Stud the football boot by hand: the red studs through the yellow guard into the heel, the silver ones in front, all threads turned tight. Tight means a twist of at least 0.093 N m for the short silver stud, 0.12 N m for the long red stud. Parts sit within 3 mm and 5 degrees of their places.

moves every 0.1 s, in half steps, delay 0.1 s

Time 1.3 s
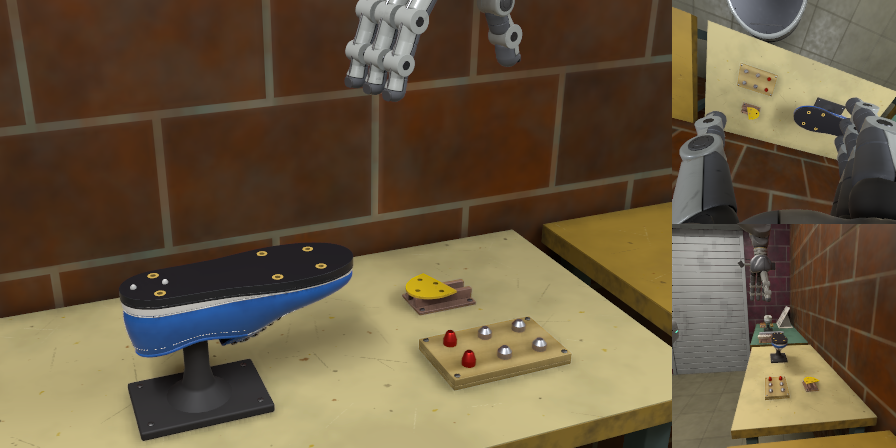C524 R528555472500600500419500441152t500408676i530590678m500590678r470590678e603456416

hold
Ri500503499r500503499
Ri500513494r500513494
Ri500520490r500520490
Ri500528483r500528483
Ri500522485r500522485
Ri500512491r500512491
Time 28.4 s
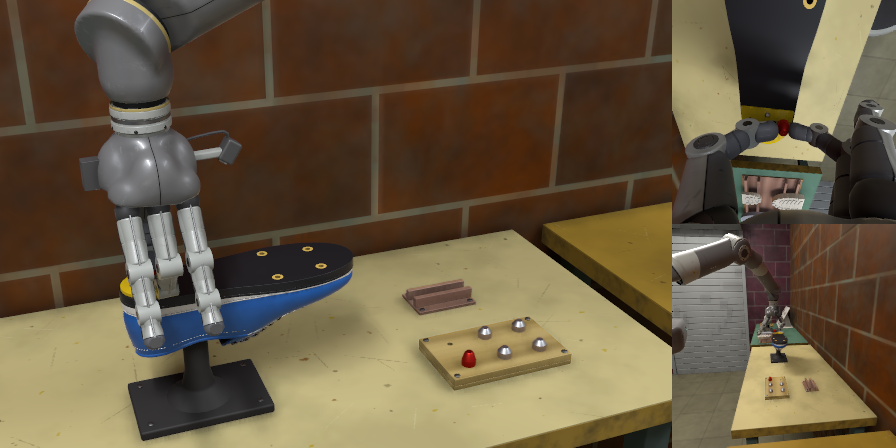C524 R451613460500600500532500405010t500481657i530604673m500515660r470604673e542506450

R500498500500600500500
R500498500500600500500
R500500500500600500500
R500502500500602500500
R500500500500604500500
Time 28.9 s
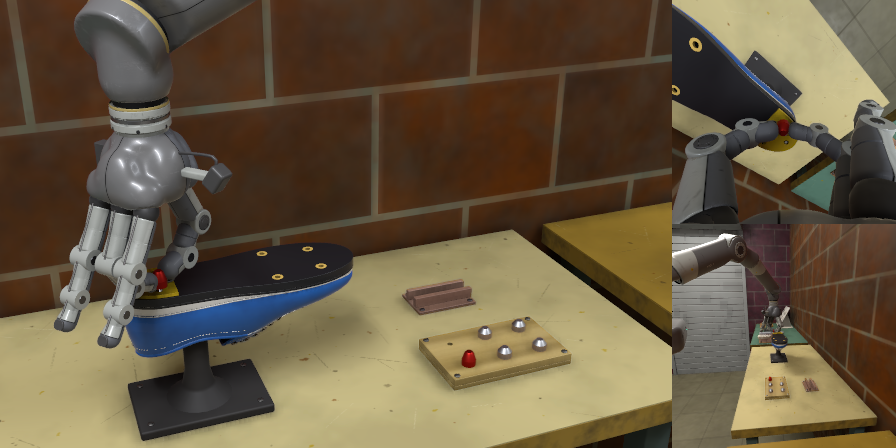C524 R451613461500600500440500420010t500481657i530604673m500515660r470604673e540504444

R500498500500606500500
R500500500500606500500
R501500502500606500500
R499500503500606500500
R501498502500604500500
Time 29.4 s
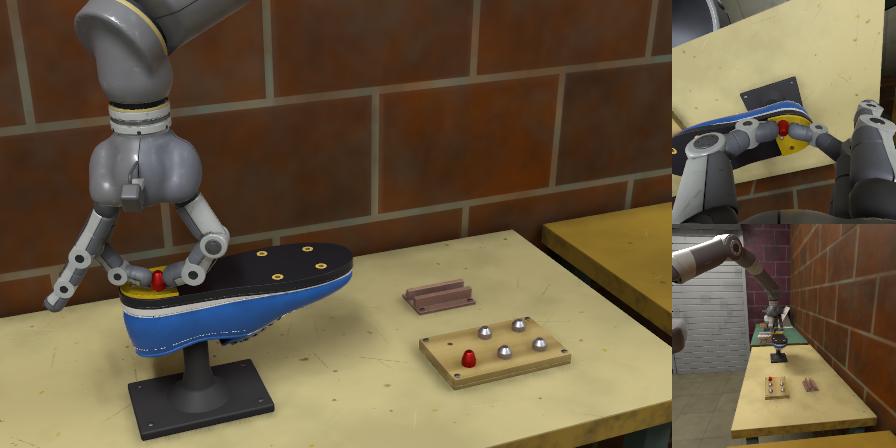C524 R451613461500600500400500499010t500482657i530604673m500515660r470604673e538503438

R501500502500604500500
R501500502500606500500
R502500499500606500500
R502500499500606500500
R503500501500606500500
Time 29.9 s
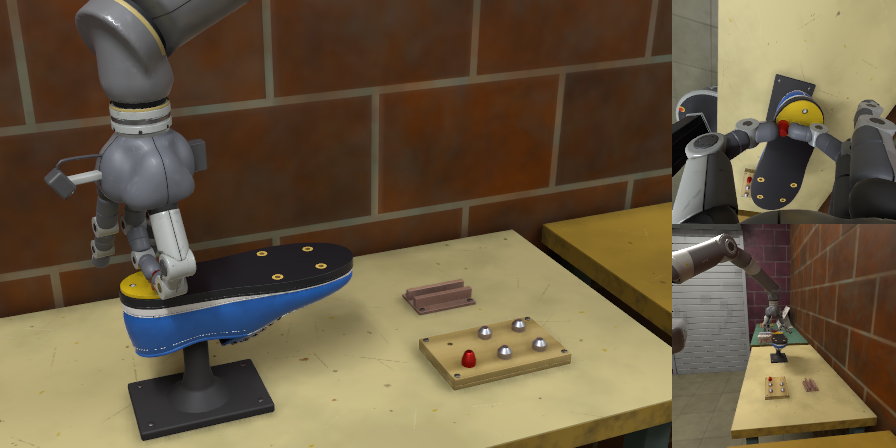C524 R451613461500600500456500590010t500482657i530604673m500515660r470604673e536503431

R500500500500576500500
R500500500502532499500
hold
R500500500500500500500
hold
R500500500500492500500t500503499i500502499m500495498r500502499
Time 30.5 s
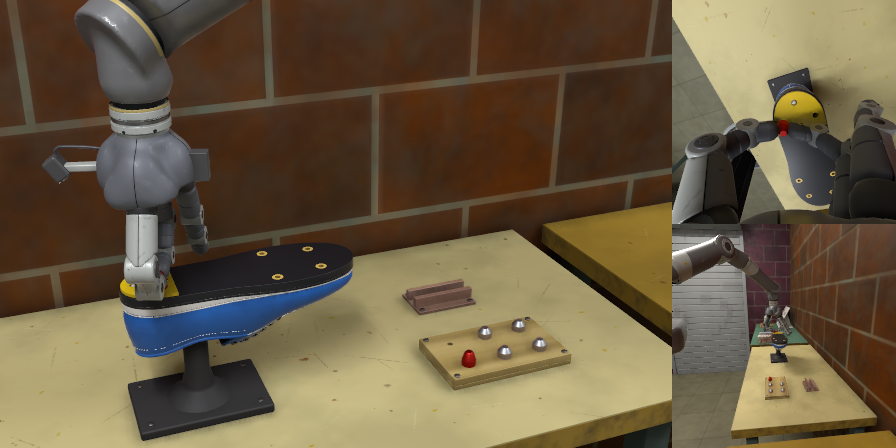C524 R451613461500600500500500600010t500482657i530604673m500515660r470604673e534503427

R500498500500476500500t500499500i500501500m500500501r500501500
R500498500500446500500t500498500m500501500
R500498500500414500500
R500500500500398500500i500499501r500499501
R500500500500392500500i500501499m500501500r500501499
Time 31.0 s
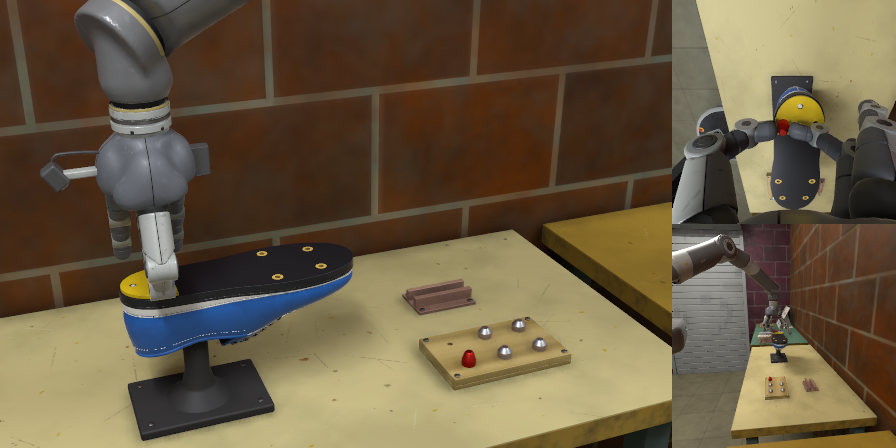C524 R451613461500600500460500592013t500480658i530604673m500516660r470604673e535503430

R500498500500392500500i500501499m500501500r500501499
R502498499500396500500i500502499r500502499
R502500499500398500500i500499501r500499501
R500500500499398498500t500501500i500502499r500502499
R500500500499396498500i500509493r500509493
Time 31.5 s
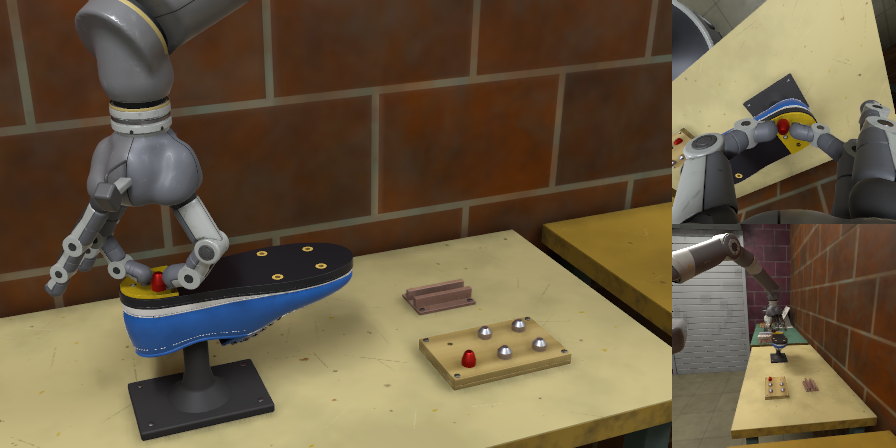C524 R451613461499600500401499515014t500480657i530606672m500517660r470606672e538502437

R500500500500396500500i500513490r500513490
R502498499500398500500i500513490r500513490
R502498499500398500500
R500500500500398500500
R500500500500398500500
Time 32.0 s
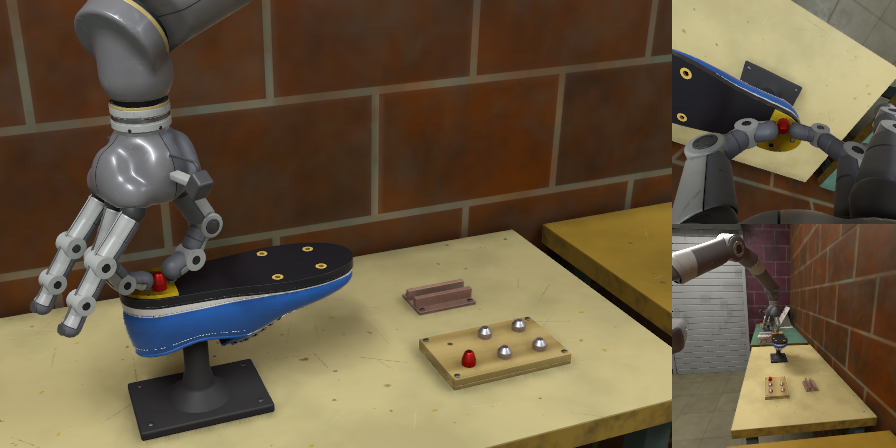C524 R451612461500600500434500425013t500480657i530619662m500517660r470619662e540504443

R500498500500398500500
R502500499500398500500i500501499r500501499e508510527
R502500499500396500500i500502499r500502499e512520547
R503500501500394500500i500502498r500502498e517532563
R501500502500402500500e517540563
